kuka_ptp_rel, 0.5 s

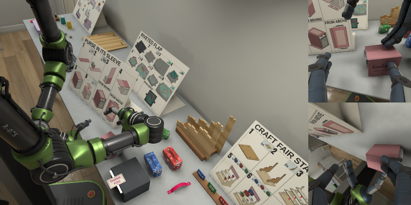R joints -24 5 79 78 -105 94, 310 84 982, -53 39 -75, 37 -69 -62, 100, tips 0 -59 146, 12 58 147, -12 58 147. L joints -99 -22 95 -62 -83 -153, 239 75 932, 70 54 -47, 52 -83 -18, 126, tips 0 76 145, 12 -74 147, -12 -74 147. Torso joints 807. Base. Camera 325 -553 1725, 17 71 -69, 98 -15 9

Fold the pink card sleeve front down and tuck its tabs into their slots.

R: GRIP(106.7)
L: PTP_REL {A1 0.22, A2 -0.45, A3 1.16, A4 0.02, A5 -0.14, A6 -0.72}
L: SET_thumb({thumb_x 0.0, thumb_y -1.1, thumb_z -0.1})
